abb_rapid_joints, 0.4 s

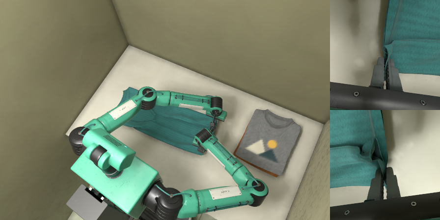R joints 63 43 -91 115 64 -80 65, 462 -157 64, -1 3 -100, 15 -99 -3, 6. L joints 74 -7 -98 50 82 -73 -112, 656 -127 66, 1 -5 -100, -16 99 -5, 5. Torso joints 702. Base. Camera 6 -495 1792, 28 35 -89, 58 -80 -13
T_ROB_R: MoveAbsJ [62.7,42.9,-90.8,114.7,64.4,-79.7,65.2], vmax, fine, tool0;
T_ROB_R: g_MoveTo 6.2;
T_ROB_L: MoveAbsJ [74.3,-7.1,-97.9,49.9,82.3,-72.9,-111.9], vmax, fine, tool0;
T_ROB_L: g_MoveTo 4.8;
Set_torso [701.5];
Set_base [0.0,0.0,0.0];

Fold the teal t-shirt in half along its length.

T_ROB_R: MoveAbsJ [64.9,45.5,-90.7,116.4,66.0,-81.7,64.0], vmax, fine, tool0;
T_ROB_R: g_MoveTo 7.5;
T_ROB_L: MoveAbsJ [75.7,-8.4,-97.5,49.0,84.7,-71.0,-112.3], vmax, fine, tool0;
T_ROB_L: g_MoveTo 0.0;
